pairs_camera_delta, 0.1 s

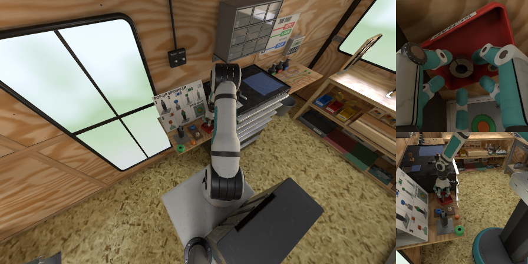R 105 -89 1108, 0 49 87, -81 -51 29, 53, tips 0 -35 146, 33 -10 146, 21 28 146, -20 28 146, -33 -11 146. Camera 912, 0 -57 -82

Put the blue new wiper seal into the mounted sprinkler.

position x=-16 y=-6 z=-16 rotation rx=-0.6 ry=-0.9 rz=-1.2 grip=+14 thumb thumb_x=+0 thumb_y=-6 thumb_z=+1 index index_x=+7 index_y=-3 index_z=+1 middle middle_x=+3 middle_y=+5 middle_z=+0 ring ring_x=-5 ring_y=+6 ring_z=+1 little little_x=-8 little_y=-3 little_z=+0
